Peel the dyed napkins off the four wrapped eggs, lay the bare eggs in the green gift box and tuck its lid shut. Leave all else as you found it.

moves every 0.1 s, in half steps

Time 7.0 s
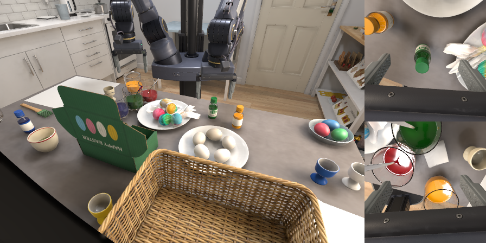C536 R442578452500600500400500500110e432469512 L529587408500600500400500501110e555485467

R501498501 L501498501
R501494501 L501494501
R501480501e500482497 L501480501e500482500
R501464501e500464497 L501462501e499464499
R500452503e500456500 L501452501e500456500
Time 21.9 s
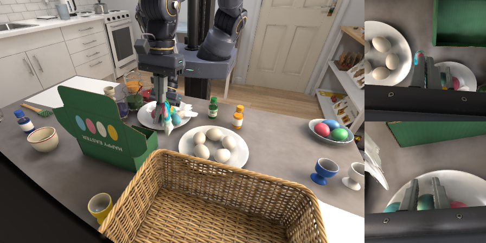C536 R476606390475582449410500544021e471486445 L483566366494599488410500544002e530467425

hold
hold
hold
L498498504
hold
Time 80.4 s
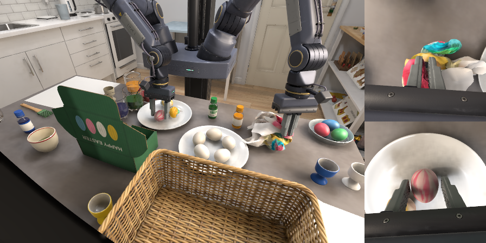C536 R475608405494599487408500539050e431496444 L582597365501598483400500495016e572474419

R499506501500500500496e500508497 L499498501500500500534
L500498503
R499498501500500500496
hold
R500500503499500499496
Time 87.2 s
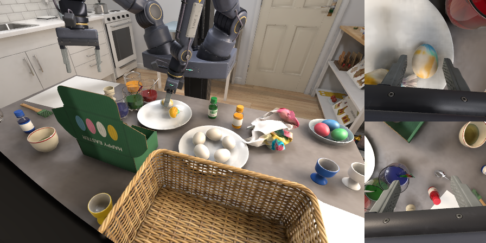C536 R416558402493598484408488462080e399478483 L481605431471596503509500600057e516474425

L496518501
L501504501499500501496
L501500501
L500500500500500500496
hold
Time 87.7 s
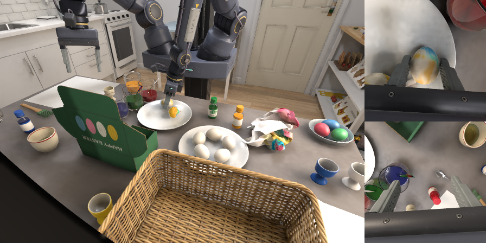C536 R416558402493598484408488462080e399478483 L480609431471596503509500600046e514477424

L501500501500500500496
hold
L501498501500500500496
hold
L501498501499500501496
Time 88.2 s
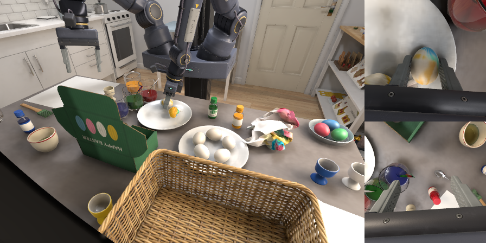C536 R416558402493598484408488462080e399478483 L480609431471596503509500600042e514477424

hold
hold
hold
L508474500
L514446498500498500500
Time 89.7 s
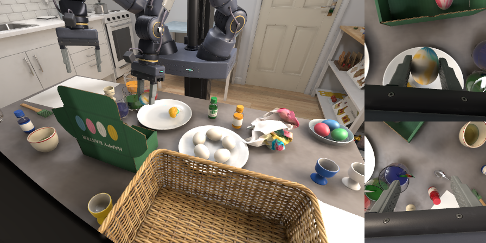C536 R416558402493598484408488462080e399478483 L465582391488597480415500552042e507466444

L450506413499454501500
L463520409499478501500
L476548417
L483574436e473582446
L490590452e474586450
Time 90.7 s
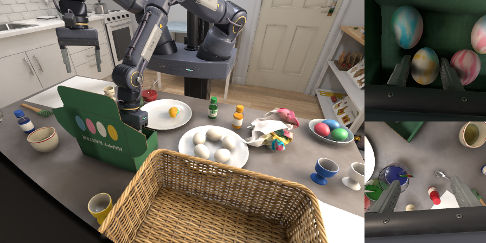C536 R416558402493598484408488462080e399478484 L454610365491597477407500537052e491500427

hold
L503494503
L505472509
L507444516
L509420524
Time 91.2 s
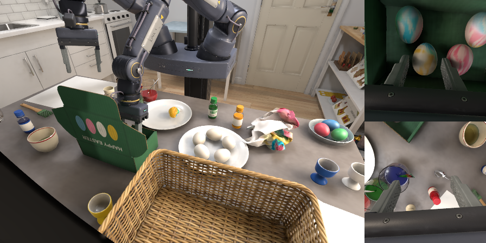C536 R416558402493598484408488462080e399478484 L455604366491597477407500537051e492495429

L512408530
L513404534
R506496497499496501503 L516410529501504499500
R526486478494476508500 L533422499503526497500
R546476456490456515505 L552440467504550496503
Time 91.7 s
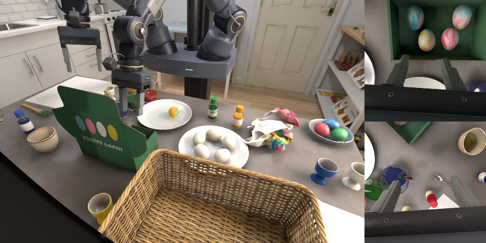C536 R419556399492598480414483452084e399478482 L461579371489597479413501550051e501476437

R558470442488452520500 L562448449504560496500
R554468440490458518500 L561448450504562496504
R548470440491464514500 L559448452504562496500e569498454
R544470439493470513503 L555450450504564496500e559508458
R542470437495474513500 L542460449499568499500e548518457
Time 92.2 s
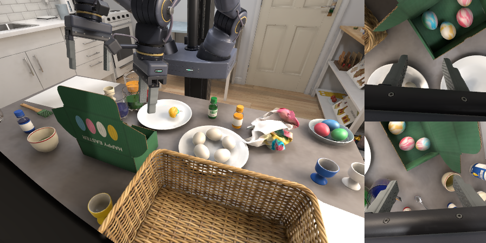C536 R432548382487594469439467427088e406479471 L476565357484598491456501590055e521473424

R542470437495476513500 L530472447492572500500e541524459
R541472439495476513500 L514484448487574501500e531532460
R541472436494476511500 L505488448483576502500
R540472437494476511500 L503492448482576504500
R537474443496478510503 L501492452483570502500
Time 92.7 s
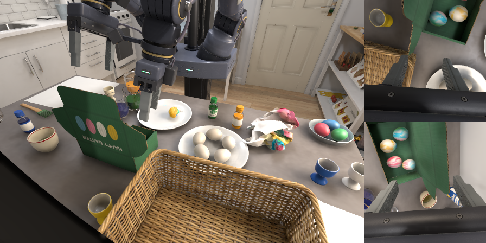C536 R444541364485591462462459417088e417483458 L479561342476597492525514596055e530481413

R525482465498486507500 L502494470489544503500
R507494490 L499498493496516501500
R500496503497500500500
L498498504
hold
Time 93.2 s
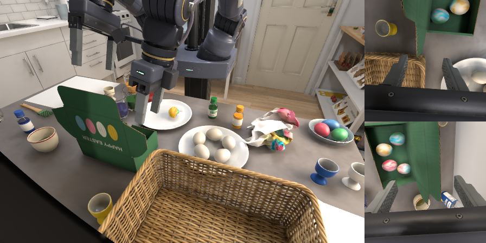C536 R446540361484591461466458416091e421485455 L479561339475596492538517591055e531485410

hold
R496528490e498524486 L494530500
R493556479500498500500e498540474 L486562500500498500500
R491568473e501544472 L483576497
R492560477499498501494 L486568497499498501494
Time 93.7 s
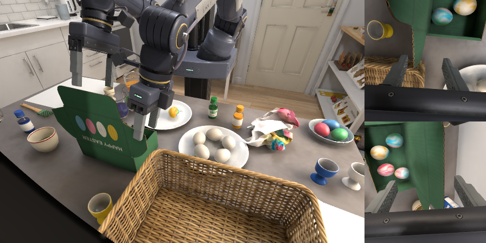C536 R444552356485591461466458416091e421491451 L476574338475596492537517591055e529490408

R496534490 L492540500
R499510499
R500498503 L500498503
R500498503500500500494 L500498503500500500494
hold
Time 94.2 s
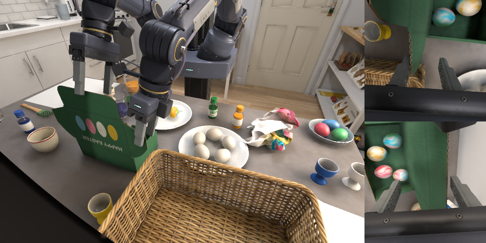C536 R443554355484590460467457416079e421493449 L475578338474596492536518592043e528493406

R501498501500500500494 L501498501500500500494
hold
R500498503500500500494 L501498504500500500494
hold
R500498503500500500494 L500498503500500500494
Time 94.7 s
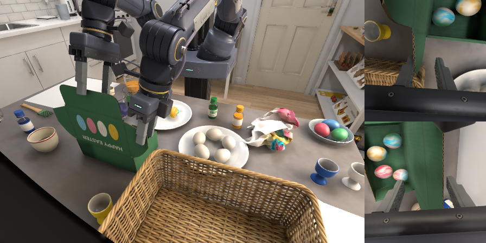C536 R444554355484591461467458416067e421493449 L475578338474596492536517592031e528493406

hold
R501498501500500500494 L501498501500500500494
hold
R500500503500500500494 L500498503500500500494
L500498503
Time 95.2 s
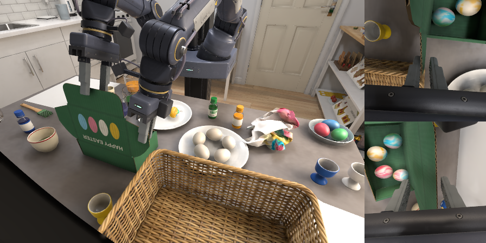C536 R444555355484591461467458416049e421493449 L475578338474596492536517592013e528493406

R500498503500500500494 L500498503499500499496
hold
R501498501500500500494 L500498503500500500497
hold
R500498503500500500494 L501498501500500500497
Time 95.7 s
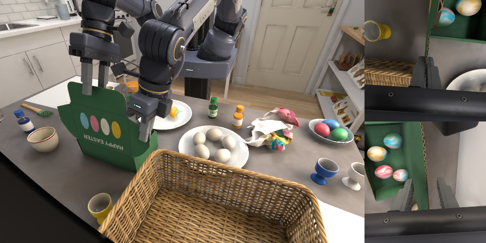C536 R444555354484591461467458416031e421494449 L475578338475596492536517592002e528493406

hold
R500498503499500499494
L501498501499500501504
R500498503500500500494
hold
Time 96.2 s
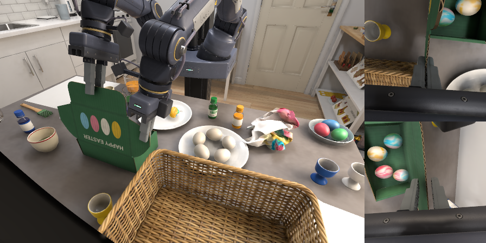C536 R443554355485591461467458416019e421493449 L475578338475596492536517592001e528493406

R501498501500500500494
L500498503
R501498501500500500496
hold
hold
hold
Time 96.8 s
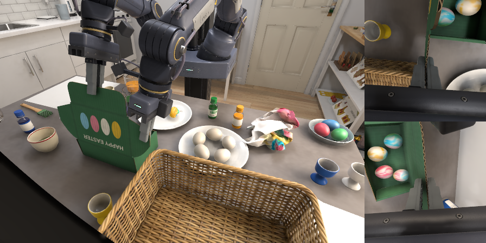C536 R444554354485591461467458416009e421494449 L475578338475596492536517592001e528493407

R504504513484502507500
R507508524469502513500
R508508526460500516503e484464532
R505508520456500517503e495470524
R507510516454500519503e505480511
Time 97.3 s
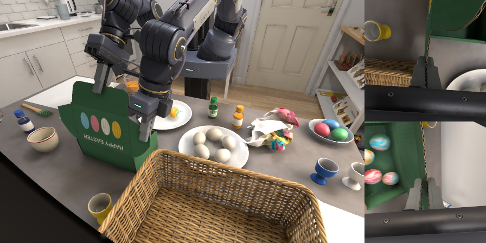C536 R445556359475574437473432432009e418485456 L475578338474596491536518591001e528493407

R507512516454500519503e507496499
R505514514454498519496e505516485
R504514510454500519500
R504516510453500517500
R505514509456500517519
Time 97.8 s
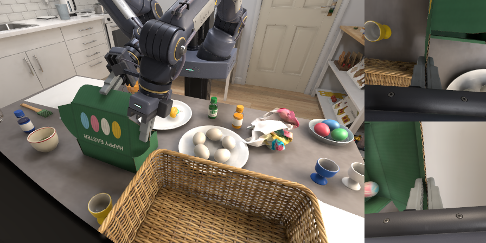C536 R446560362466536413487407467007e420490452 L475578338474596491536518591001e528493406

R503508506471500511500
hold
hold
R499498501499502501500
hold
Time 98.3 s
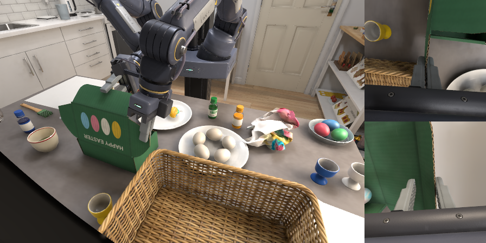C536 R447561362464523409492403479031e421494449 L475578338474596491536518591001e528493406

R500502503
R501512504
R501522507
R501528507
R501530507
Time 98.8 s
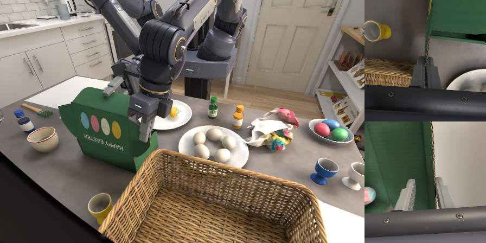C536 R447565363464522409492402479031e421497447 L475578338474596491536518592001e528493406

R500530503
R500530500
R497530497
R497528494
R499516496
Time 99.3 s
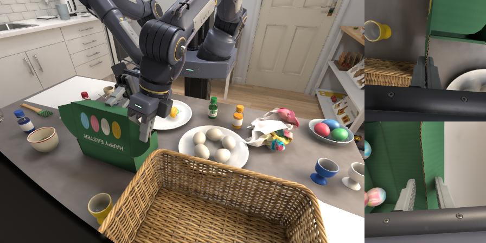C536 R447572363464522409492402480031e422503444 L475578338474596491536518592001e528493406

R500502500504500499500
R501474507514500495500e487470518
R501450510524500491504
R501440507530500488500
R503438506531500487510
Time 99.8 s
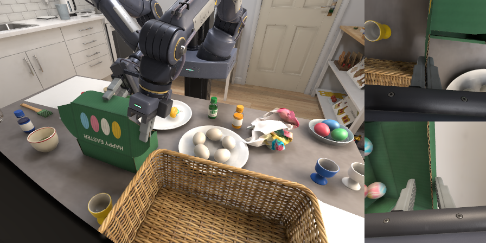C536 R447565363465538414486408464031e420492451 L475578338475596492536517592001e528493406

R509438527536500485500
R514440550541500483514e494428561
R506452544549500481500e483454552
R494462525553500480500e479482531
R486472502554500479510e483510502
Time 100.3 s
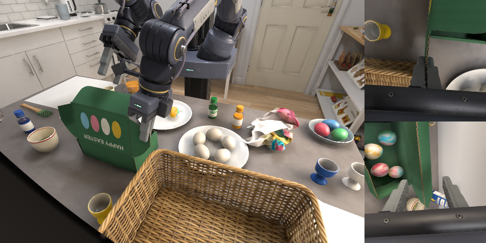C536 R448551371474574438473433431055e417477464 L475578338475596492536518592001e528493407

R479486481554500479500e494542467
R475498465553500477505
R477508461541498483500
R480510461531498487500
R480510461526500489500
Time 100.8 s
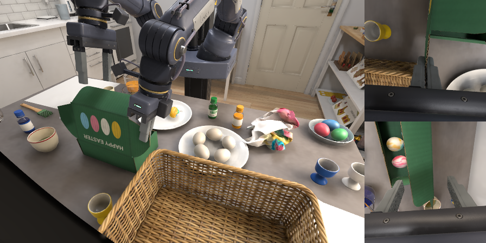C536 R442550363490596474465473410070e420491451 L475578338475596492536517592001e528493407

R484510468520500492500
R492506486
R496500498501502501500
hold
R500498503500500500500
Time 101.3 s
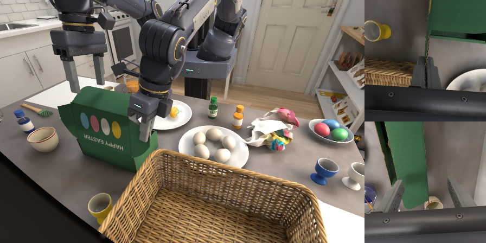C536 R440552358494598484464483408070e427497445 L475578338475596492536517592001e528493407

hold
hold
R500516500
R499534499
R500542503
R503538509
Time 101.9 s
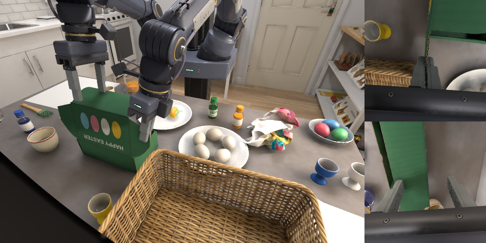C536 R440558358494599484464483408070e426500444 L475578338475596492536517592001e528493407

R503536509
R501534504500500500495
R499536499
R497534497500500500494
R497532497
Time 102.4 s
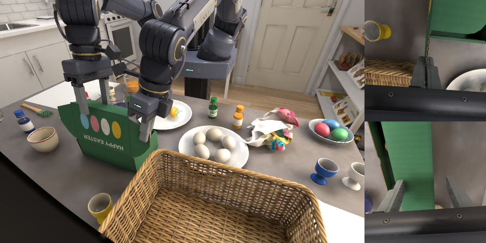C536 R440568358494599484464483408064e424503443 L475578338475596492536518592001e528493407

R497528497499500501494
R497528497e500524492
R497522494500500500494e502528493
R497514494e506520494
R499508496500500500494
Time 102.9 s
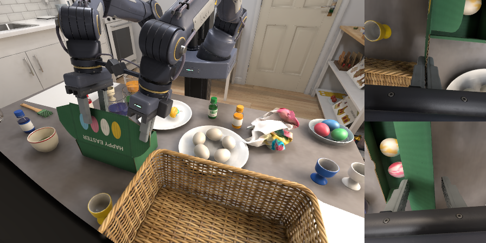C536 R439575356494599484464483408052e425508442 L475578338475596491536518592001e528493407

R500504497
R500500500497500500494
hold
R500496503500500500507
R504482510
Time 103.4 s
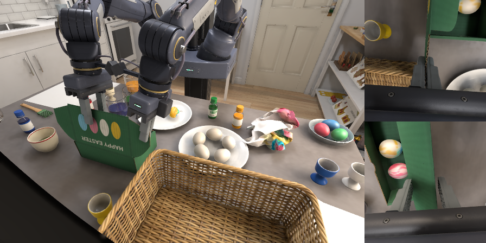C536 R439575356494599484464483408040e425509442 L475578338475596491536518592001e528493407

R507466516500500500513
R507450519
R504444516
R491440517499500499500
R475446521497500494495
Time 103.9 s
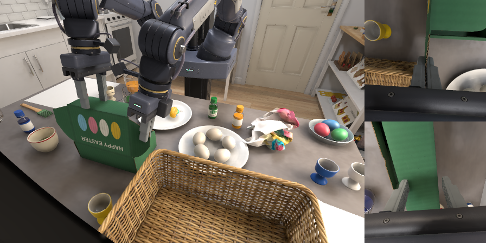C536 R440564359494598484464483408053e423500445 L475578338475596491536518592001e527493407

R444466523496498490500
R417488526495496486494e433502539
R403498529493498484496e425514544
R405502527493498484494e433518542
R415512523493496484494e444526531
